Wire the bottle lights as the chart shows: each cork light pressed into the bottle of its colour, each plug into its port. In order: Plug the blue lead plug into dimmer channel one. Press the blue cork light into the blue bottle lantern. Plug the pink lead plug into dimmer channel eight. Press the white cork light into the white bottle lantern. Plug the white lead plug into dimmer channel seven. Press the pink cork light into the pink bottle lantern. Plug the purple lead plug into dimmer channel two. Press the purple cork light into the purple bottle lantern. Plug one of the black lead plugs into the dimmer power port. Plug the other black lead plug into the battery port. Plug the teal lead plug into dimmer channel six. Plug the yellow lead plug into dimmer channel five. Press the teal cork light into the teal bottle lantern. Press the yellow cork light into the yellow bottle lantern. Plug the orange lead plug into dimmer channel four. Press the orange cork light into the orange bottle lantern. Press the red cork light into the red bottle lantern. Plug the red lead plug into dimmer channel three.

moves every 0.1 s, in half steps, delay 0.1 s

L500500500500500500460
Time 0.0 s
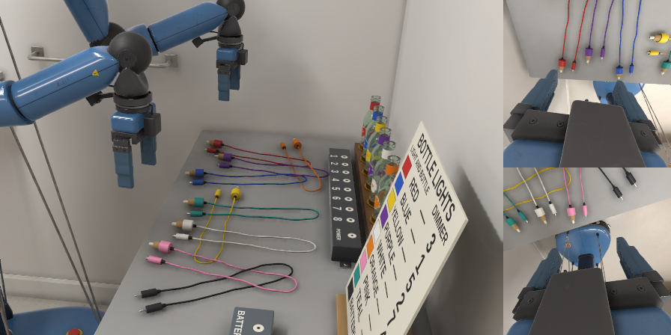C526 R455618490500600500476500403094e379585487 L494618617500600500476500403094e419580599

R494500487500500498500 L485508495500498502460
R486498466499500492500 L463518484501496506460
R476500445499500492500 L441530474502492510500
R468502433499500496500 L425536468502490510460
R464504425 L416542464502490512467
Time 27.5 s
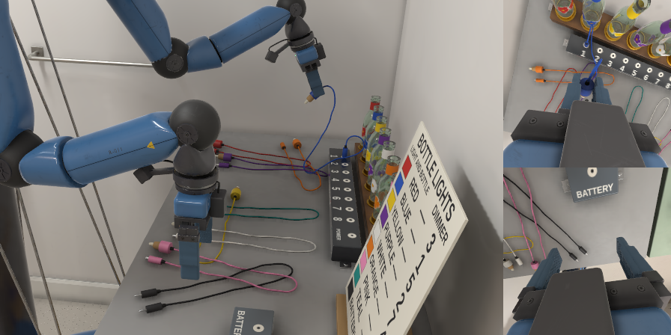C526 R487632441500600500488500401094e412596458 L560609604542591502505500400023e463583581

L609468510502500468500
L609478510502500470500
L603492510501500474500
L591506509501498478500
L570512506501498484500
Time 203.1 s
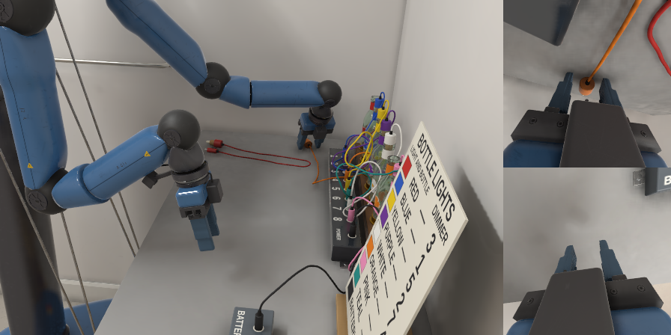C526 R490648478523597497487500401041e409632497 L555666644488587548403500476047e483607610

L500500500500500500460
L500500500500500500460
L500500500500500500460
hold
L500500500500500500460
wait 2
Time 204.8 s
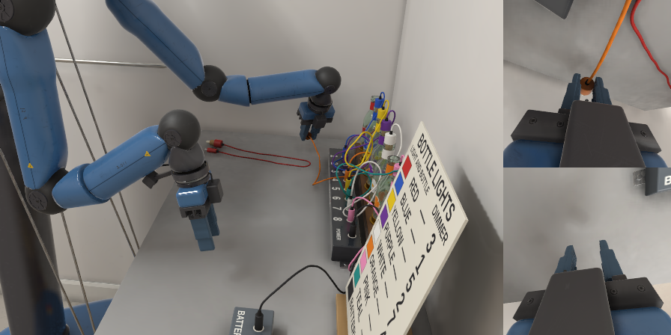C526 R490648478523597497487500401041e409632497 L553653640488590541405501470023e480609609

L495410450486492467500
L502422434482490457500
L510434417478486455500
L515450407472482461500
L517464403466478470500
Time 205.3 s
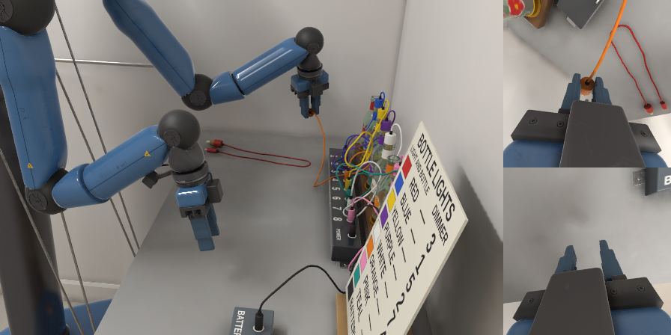C526 R490648478523597497487500401041e409632497 L553632622517595525413527458023e473615605

L517472403463476478500
L515476407463478486500
L512478419464482492500
L508480431464484496500
L509480435468486498500
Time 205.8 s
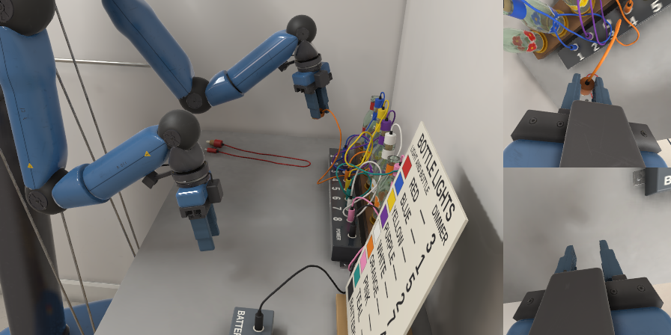C526 R490648478523597497487500401041e409632497 L556625598530595498428521433023e474614602

L508480431472486502500
L508478423476484503500
L510474417480482505500
L511472409486478505500
L513472403492474502500
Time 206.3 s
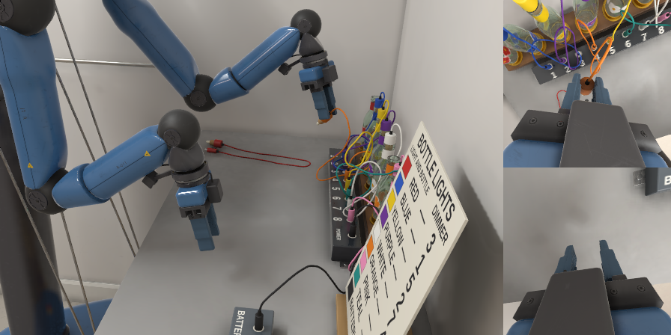C526 R490648478523597497487500401041e409632497 L559618577529594481440503420023e478610595

L513470401496474500500
L513468403498472498500
L515470405496472492500
L517470407493474486500
L517468409493474480500
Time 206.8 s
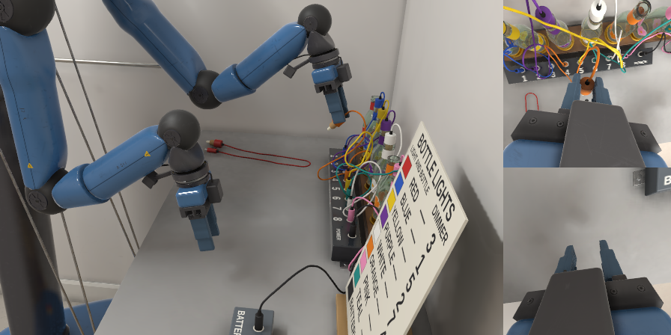C526 R490648478523597497487500401041e409632497 L563610550536592486463500407023e481603580

L521470411493474476500
L533476414494476472500
L548482421494478472500
L563494441495484476500
L574506462497492480500
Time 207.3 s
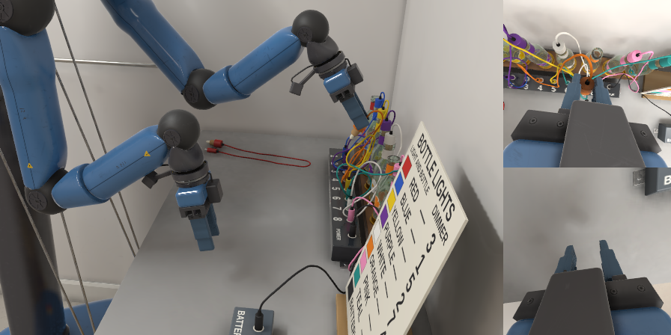C526 R490648478523597497487500401041e409632497 L572604527558581492486500401023e481597567

L567512482497498484500
L550512495497500488500
L526506501
hold
L500500502
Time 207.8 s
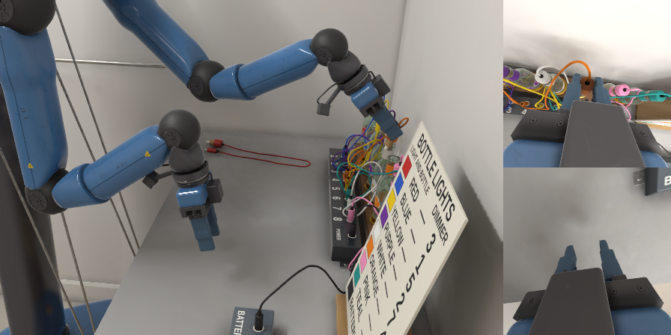C526 R490648478523597497487500401041e409632497 L586607523567574492488499401023e483594566

hold
L500502502500500498500
L502502502499500488500
L504502500499500478500
L504504500498500470500
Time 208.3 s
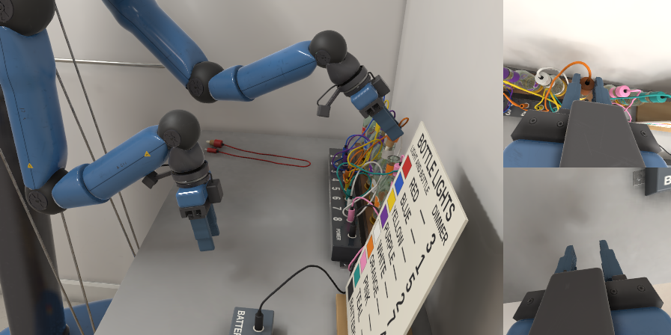C526 R490648478523597497487500401041e409632497 L586607523571570492488500401023e481597567

L504504500496500466500
L504502500496500468500
L502502500497500474500
L502510500499500486500
L502514500500500494500
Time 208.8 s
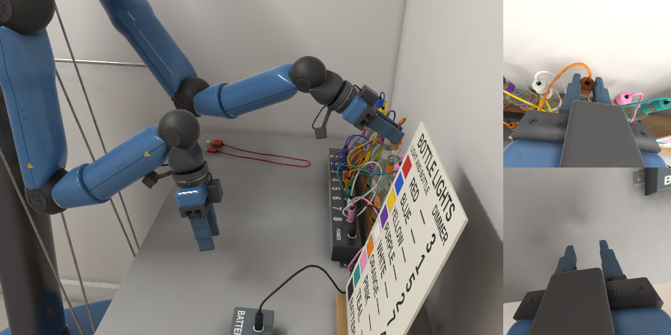C526 R490648478523597497487500401041e409632497 L587608523587549490488500401023e473606570

L500516500
L498514500
L498514500500500502500
L500514500
L498516502
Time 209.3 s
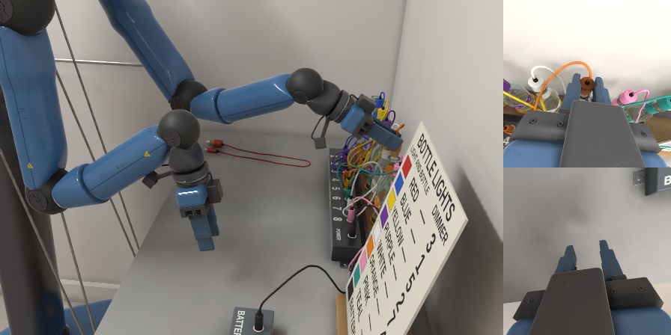C526 R490648478523597497487500401041e409632497 L587612522587548490488500401023e472607571

L498516502
hold
L498508502
hold
hold
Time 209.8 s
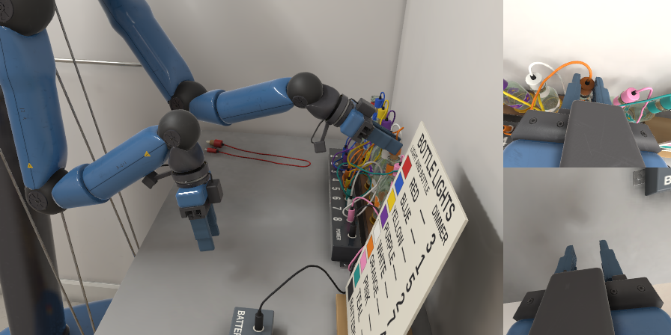C526 R490648478523597497487500401041e409632497 L587614523587547489488500401023e471608571

L498514502500500504500
L498522502502500506500
L498530504502500506500
L498536504
L498538504
L498530504
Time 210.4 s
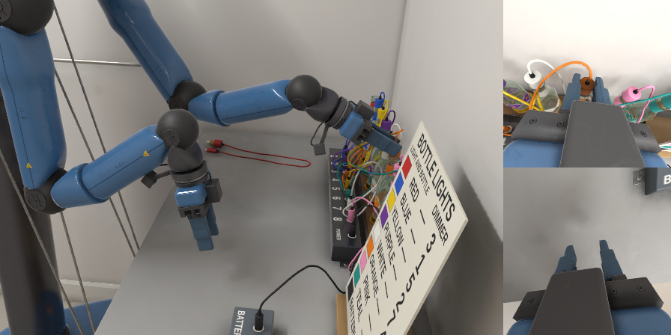C526 R489648478524597497487500401041e409632497 L587617523587547489488500401023e471608571

hold
L498522502
L500510502502500504500
L502498500500500502500
L502494500500498500500
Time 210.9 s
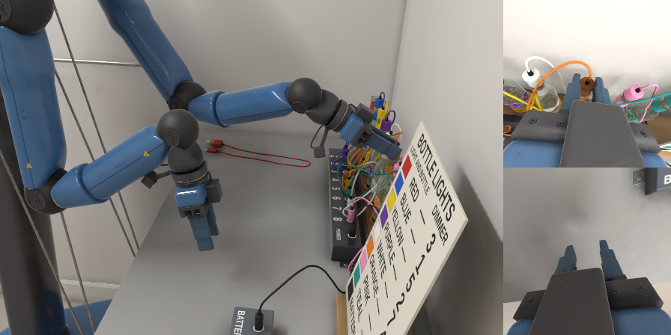C526 R490648478523597497487500401041e409632497 L587617523587548489488500401023e471608571

hold
hold
L500494502500500498523
hold
hold
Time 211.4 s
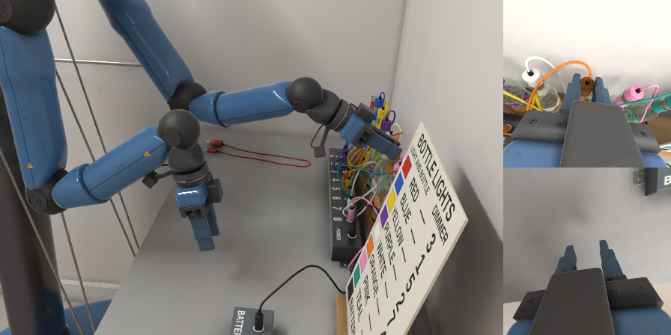C526 R490648478523597497487500401041e409632497 L587617523587548490488500401023e471608571

hold
L498502500
hold
L496500500
L472494504500500502500
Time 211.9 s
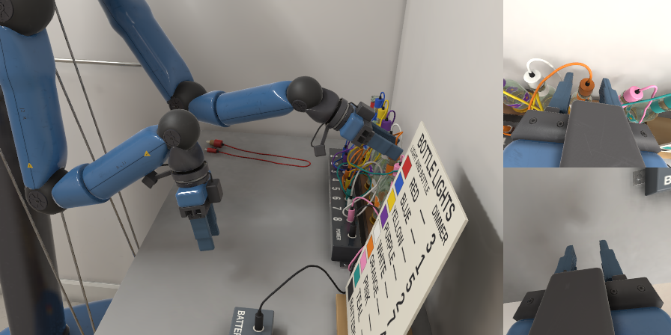C526 R490648478523597497487500401041e409632497 L587616523588547490488500401046e471608571

L444488505500500504500
L420488508501500510500
L405494513503500518500
L399506521504500528500
L404516531504500532500
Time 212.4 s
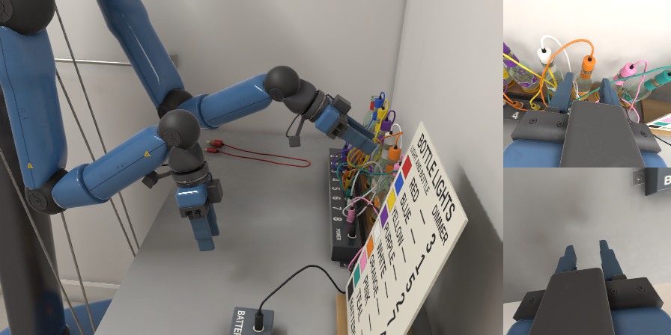C526 R490648478523597497487500401041e409632497 L568614525582556490488500401046e461616574

L415524549504500530500
L425532564504500528500
L434536576503500524500
L440536581503500522500
L444536583503500522500
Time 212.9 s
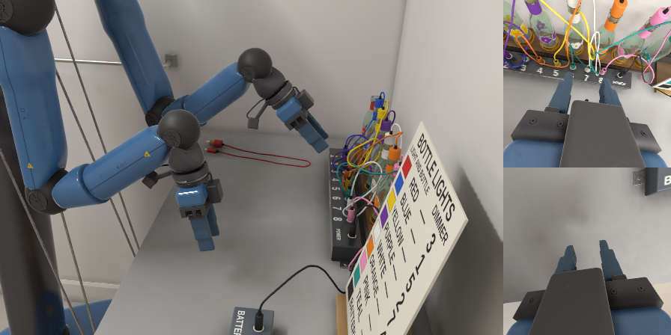C526 R490648478523597497487500401041e409632497 L546622541565575492488500401046e452623584

L444536583503500520500
L444536583503500520500
L444536583503500520500
L444536583503498520500
L445536585503498518500
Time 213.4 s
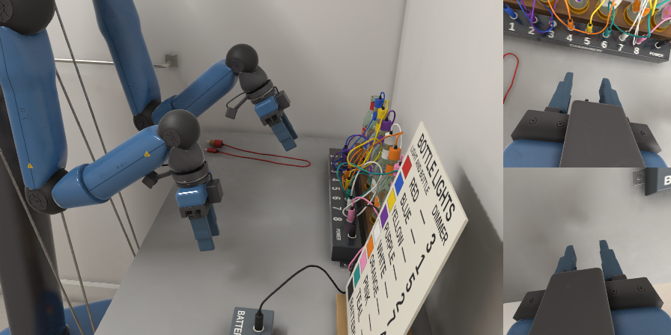C526 R490648478523597497487500401041e409632497 L531632564551586493487500401046e441629596

L445536585503500518500
L444536583503500520500
L444534581503500520500
L444534581503500520500
L448532575503500518500
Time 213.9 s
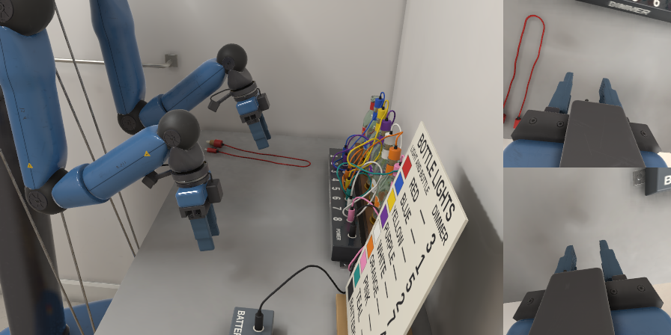C526 R490648478523597497487500401041e409632497 L516641587535594495487500401046e429631603

L454528569503500516500
L463522554503500512500
L474516539503500510500
L487510521
L496504506
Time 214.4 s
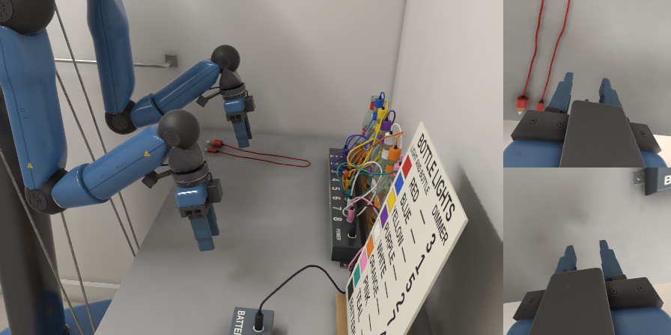C526 R490648478523597497487500401041e409632497 L506648602524597496487499401046e423632605

hold
hold
R500498500 L500498500
R500492500e502494500 L500492500e502494500
R500480500e502480500 L500480500e502480500
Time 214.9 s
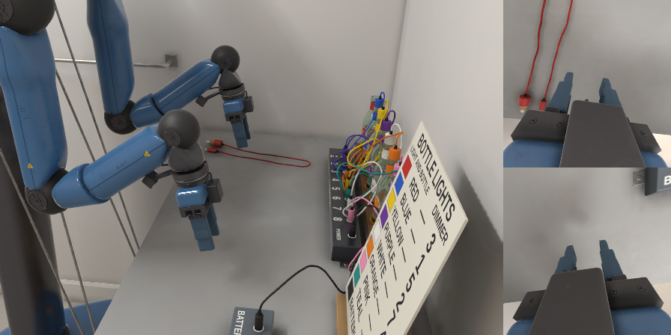C526 R490647478523597497487500401041e409631497 L506647602523597497487500401046e423631605

R500468500e500466500 L500466500e500466500
R498458500e502460500 L500456500e502460500
R498448500e508460498 L500448500e506460500
R500452500e506460498 L498454500e504460500
R500460500e502460500 L500460500e500460500
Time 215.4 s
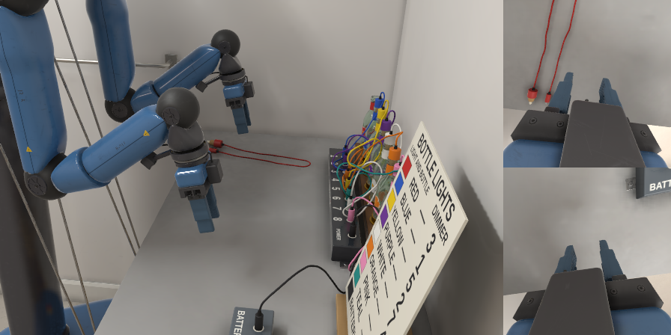C526 R490635478524597497487500401041e410621497 L506635602523597497487500401046e424621605

R500462500e500460500 L500462500e500460500
R500460500e500460500 L500460500e500460500
R500460500e500460500 L500460500e500460500
R498462500e500460500 L500462500e500460500
R500462500e500460500 L500460500e500460500
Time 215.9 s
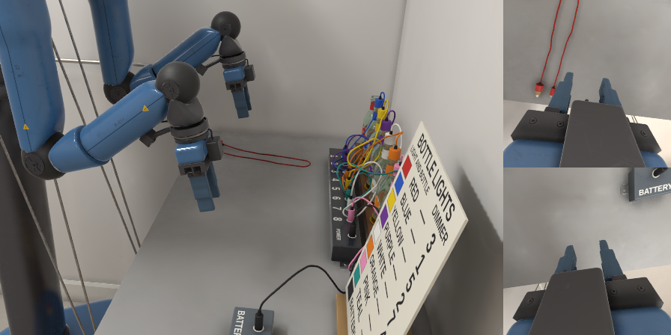C526 R490624478523597497487500401041e410610497 L506625602523597497487500401046e424610605

R500460500e500460500 L500460500e500460500
R500460500e500460500 L500460500e500460500
R500462500e500460500 L500462500e498460500
R500468500e496460500 L498466500e494460500
R498478500e492466502 L498478500e492466500
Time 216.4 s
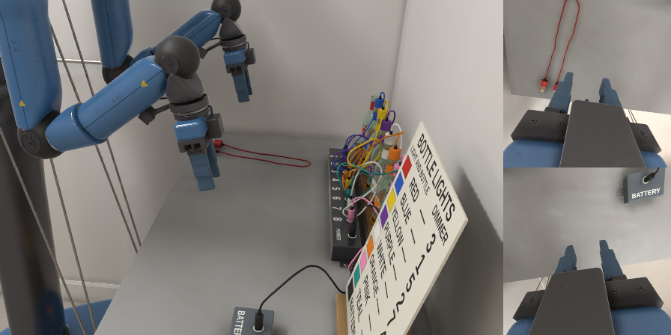C526 R490614478523597497487500401041e410599497 L506614602523597497487500401046e424599605

hold
hold
hold
hold
hold
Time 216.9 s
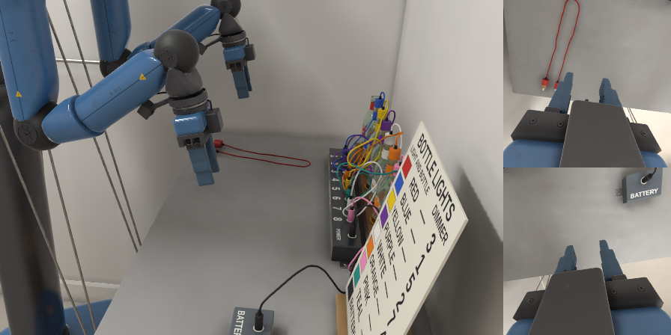C526 R490613478523597497487500401041e409597497 L506613602523597497487500401046e423597605

L489516517500502506500
L476536537503504510500
L467550552503506516500
L461558560503506520500
L459564562505508522500
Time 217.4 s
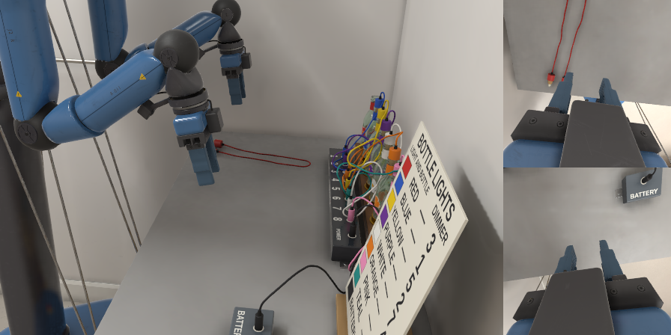C526 R490613478523597497487500401041e409597497 L499624613512599498483500401046e419597604

L457564562505508524500
L457562562505508526500
L457560564508508528500
L457558562510508530500
L459554560510506532500
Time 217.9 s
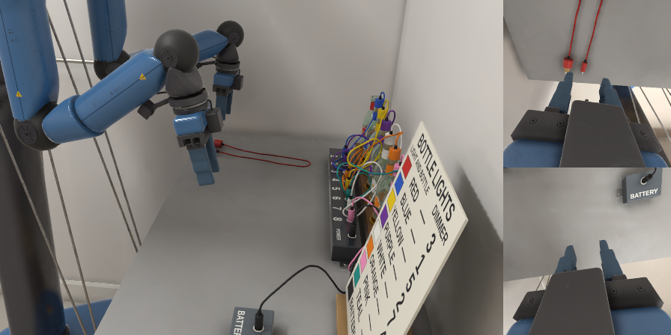C526 R490613478523597497487500401041e409597497 L487641630487599503475500403046e420597604

L467544550510506530500
L474534539507504526500
L480528533507504520500
L481522525507504514500
L491512515504502508500
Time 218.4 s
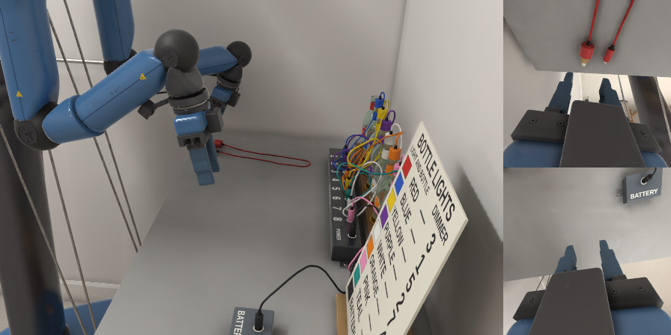C526 R490613478523597497487500401041e409597497 L480651641466593510471500404046e425597606

hold
L500498500500500500500
hold
hold
hold
L518520495502500508500
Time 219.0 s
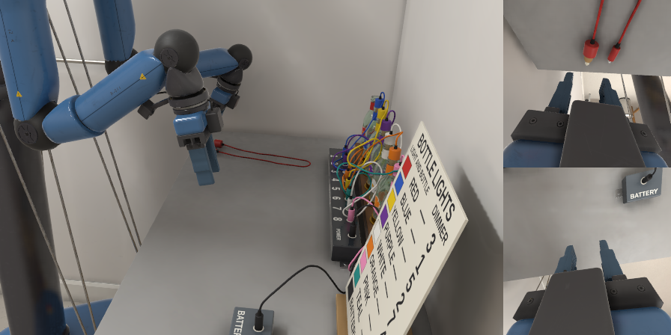C526 R490613478523597497487500401041e409597497 L480651642465593511471500404046e426597607

L534542492505502516500
L538554492505504518500
L530556492505502514500
L514542495502500508500
L502526500500500504500
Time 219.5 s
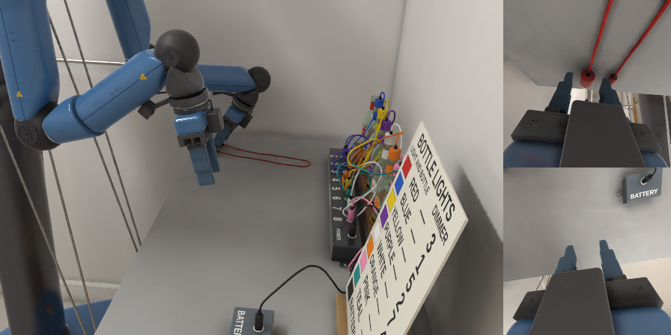C526 R490613478523597497487500401041e409597497 L487665640452587515470500405046e440594610

R498498500 L498512500
hold
hold
hold
L500500500500500500460
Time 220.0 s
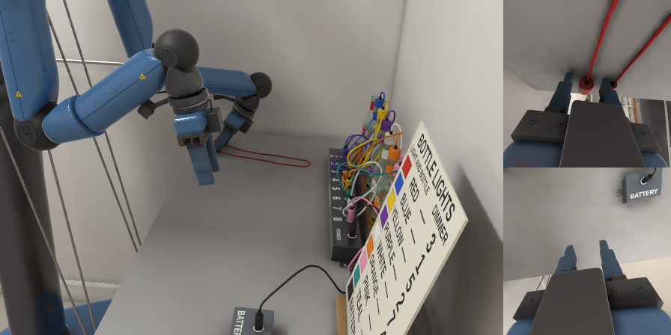C526 R490613478523597497487500401041e409597497 L487666640452587515470500405046e441594610

L500500500500500500460
L500498500500500500460
L498498500500500500460
hold
L500500500
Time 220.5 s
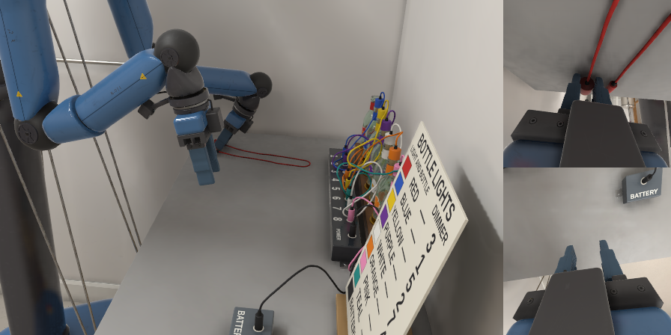C526 R490613478523597497487500401041e409597497 L487666640452586515470500405023e441594610

hold
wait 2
L508472500500496496500
L516444497497494490500
L522428497495492482500
L526422497495490474500
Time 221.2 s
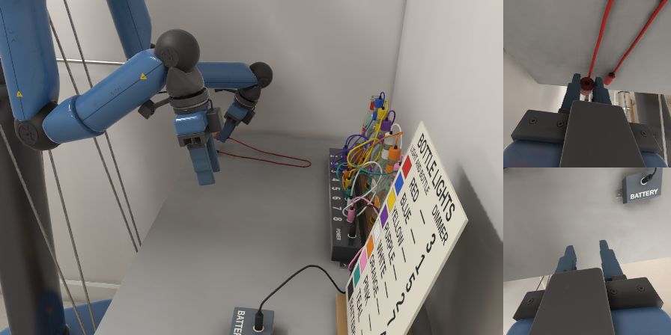C526 R490613478523597497487500401041e409597497 L490656640459590512474500404023e438595610

L532420494494490466500
L540424494494492462500
L552428495494492464500
L562434493492492468500
L576440492492494472500
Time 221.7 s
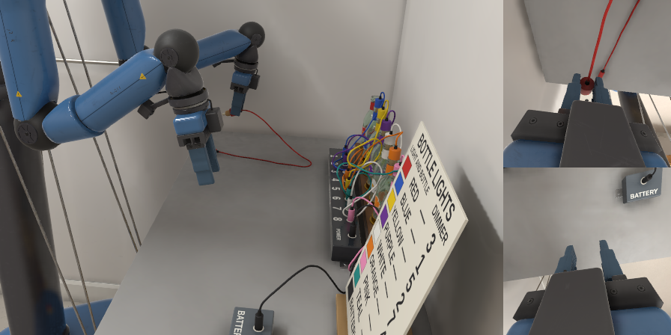C526 R490613478523597497487500401041e409597497 L503636638490599504482502402023e436595610

L588444491493496476500
L596452491493498482500
L598458491495498486500
L598460491497498484500
L598460493499498480500
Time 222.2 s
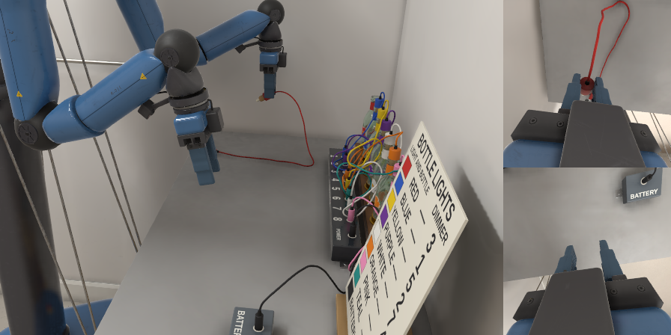C526 R490613478523597497487500401041e409597497 L529623635507600499485500401023e452590614

L600458491497498474500
L602458491496498468500
L602458491496498464500
L604456490496498462500
L604458490496498464500
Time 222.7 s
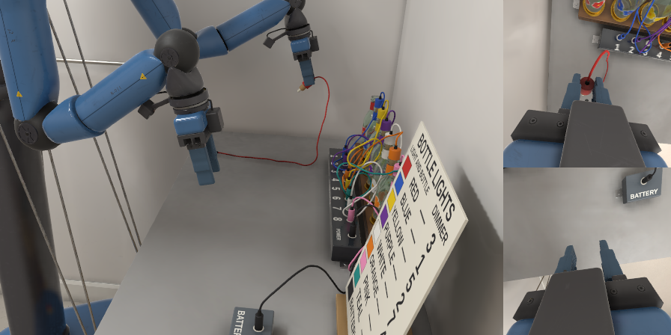C526 R490613478523597497487500401041e409597497 L557611633535594496487500401023e464584616

L604462492496498464500
L604470492496498466500
L604480490496498468500
L598494491496500472500
L586504491497500478500
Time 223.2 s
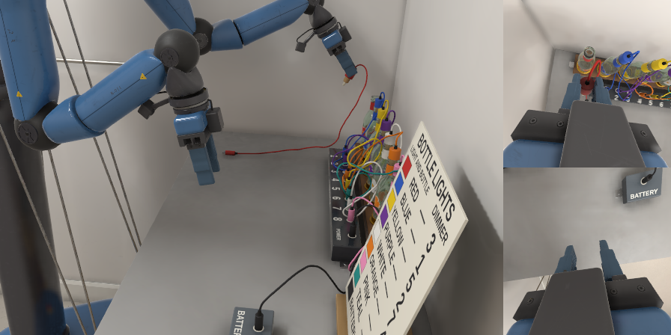C526 R490613478523597497487500401041e409597497 L586605630560580493488500401023e475578617

L568510494499500484500
L548512495499500490500
L524508499
hold
hold
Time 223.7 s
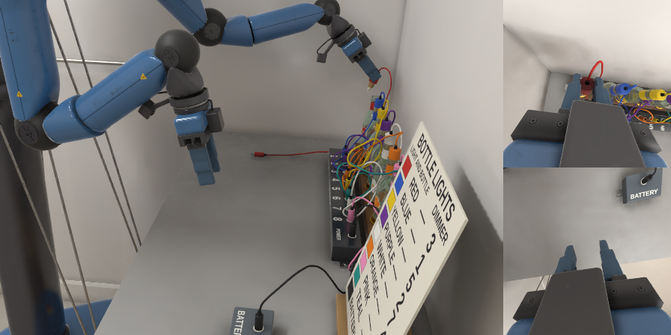C526 R490613478523597497487500401041e409597497 L597607629566575492488500401023e481573617

hold
hold
hold
L504502500499500488500
L508504498499500476500
L508504498496500470500
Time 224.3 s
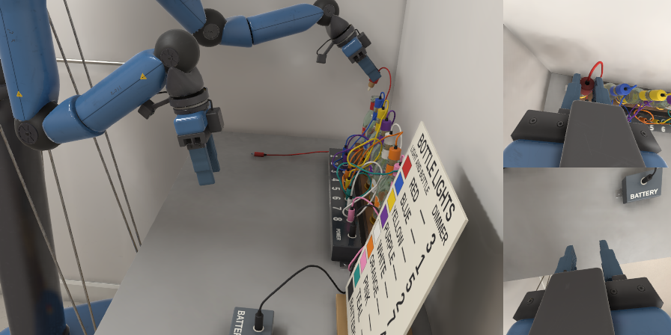C526 R490613478523597497487500401041e409597497 L598607629570570492488500401023e478575617

L508502500496500468500
L506504500496500470500
L504504500497500474500
L502510500499500484500
L502514500
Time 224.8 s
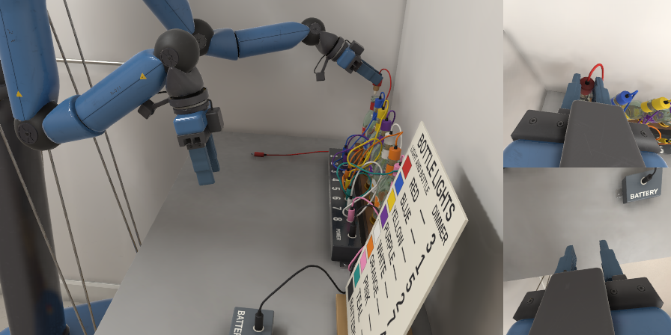C526 R490613478523597497487500401041e409597497 L600608628586550490488500401023e471580616

L500516498
L500514498
L498514498
L498514500500500502500
L498514500
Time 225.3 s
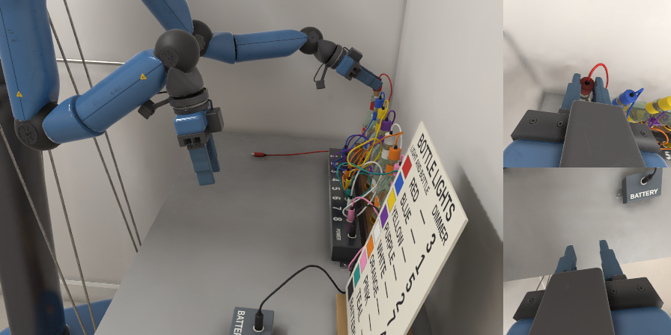C526 R490613478523597497487500401041e409597497 L600612628587549490488500401023e471580616

L498516500
L498516500
hold
hold
hold
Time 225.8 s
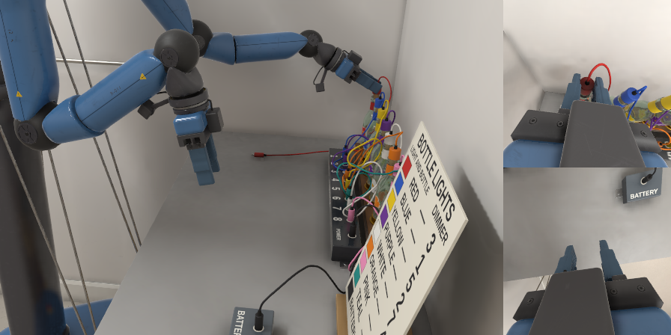C526 R490613478523597497487500401041e409597497 L600614628587549490488500401023e471580616

L498514500500500504500
L496522500
L496530500
L496536500500500506500
L496538500
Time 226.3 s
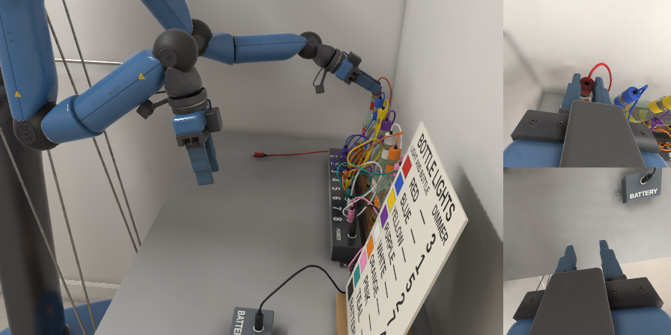C526 R489613478524597497487500401041e409597497 L600616628587549490489501401023e472580616

L498530500
L496524500
L496520500
L498510502500500504500
L500498502500500502500
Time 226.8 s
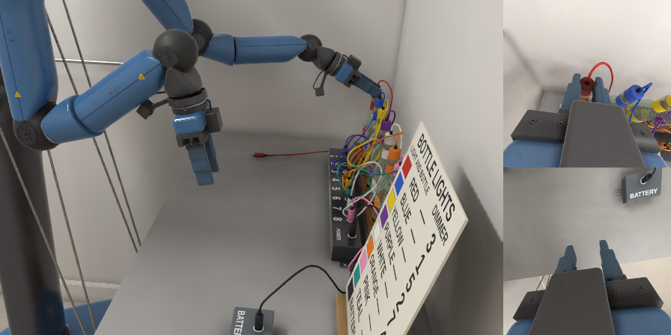C526 R490613478523597497487500401041e409597497 L600617628587549490489501401023e471580616

L502494502500500500500
hold
hold
L500494502500500498518
hold
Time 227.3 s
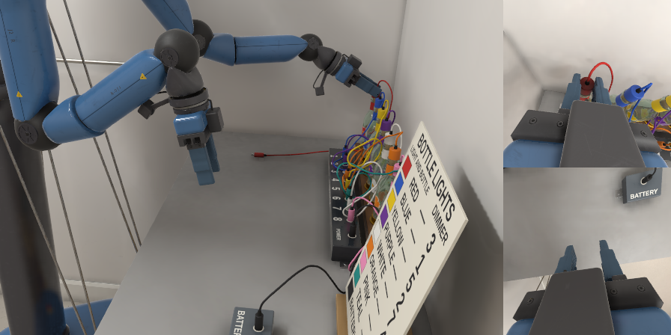C526 R490613478523597497487500401041e409597497 L600617628586549490488500401023e471580616

hold
hold
hold
hold
hold
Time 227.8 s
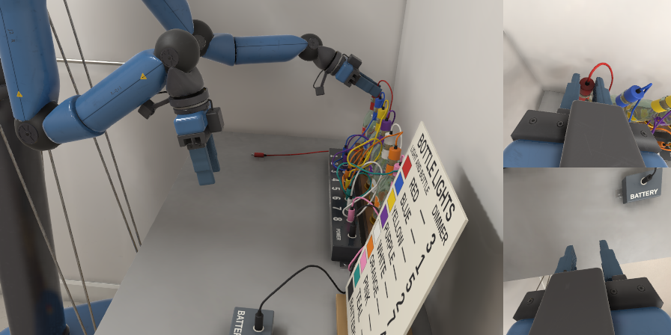C526 R490613478523597497487500401041e409597497 L600616628587548490489500401040e471580616

hold
L488500501
L466494502
L438490505500500506500
L412490509501500514500
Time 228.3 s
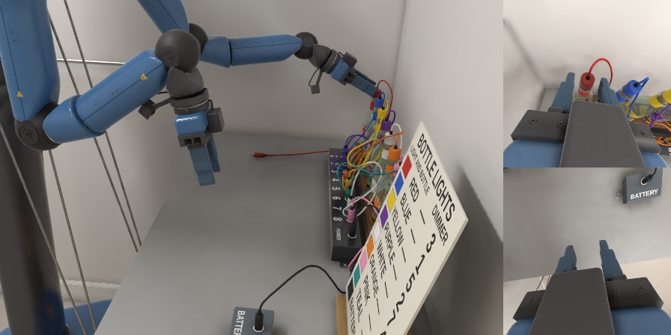C526 R490613478523597497487500401041e409597497 L593615629586550490489500401041e464585615

L396498512501500524500
L392512510504500536500
L402528503504500546500
L420544498505500552500
L431554492507500556500
